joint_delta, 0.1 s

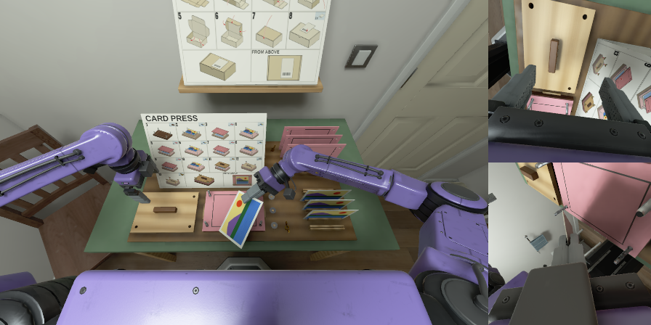R joints 60 48 95 110 -40 -65 44, 347 -8 127, -39 75 -54, 0 -58 -81, 4. L joints 101 83 72 132 -62 -102 -10, 375 299 176, 0 0 -100, 100 0 0, 94. Torso joints 821. Base. Head 0 57. Camera 120 0 703, 54 0 -84, 0 -100 0

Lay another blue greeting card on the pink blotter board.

R497560481601329672549496 L500500500501500500500500 B500500500
